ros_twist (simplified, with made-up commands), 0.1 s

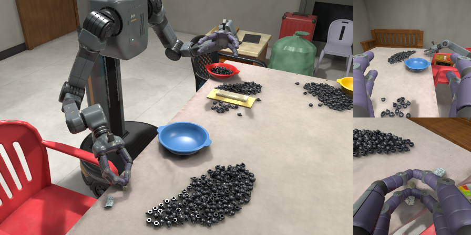R 483 -708 33, 71 -43 -56, -52 -86 1, 0, tips 22 -4 177, 22 8 178, -22 5 176, -22 -9 176. L 547 34 280, 16 -98 -7, -99 -16 -2, 151, tips 22 88 176, 22 -88 176, -22 -88 176, -22 88 176. Camera 1008 -1407 846, -35 76 -54, 90 43 2

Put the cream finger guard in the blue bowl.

right_twist: {linear: {x: 0.000, y: 0.001, z: 0.024}, angular: {x: 0.00, y: 0.00, z: 0.00}}
right_gripper: {position: 0.000}
right_thumb: {thumb_x: 0.000, thumb_y: 0.000, thumb_z: 0.000}
right_index: {index_x: 0.000, index_y: 0.000, index_z: 0.000}
right_middle: {middle_x: 0.000, middle_y: 0.000, middle_z: 0.000}
right_ring: {ring_x: 0.000, ring_y: 0.000, ring_z: 0.000}
left_twist: {linear: {x: 0.000, y: 0.000, z: 0.000}, angular: {x: 0.00, y: 0.00, z: 0.00}}
left_gripper: {position: 0.151}
left_thumb: {thumb_x: 0.000, thumb_y: 0.000, thumb_z: 0.000}
left_index: {index_x: 0.000, index_y: 0.000, index_z: 0.000}
left_middle: {middle_x: 0.000, middle_y: 0.000, middle_z: 0.000}
left_ring: {ring_x: 0.000, ring_y: 0.000, ring_z: 0.000}
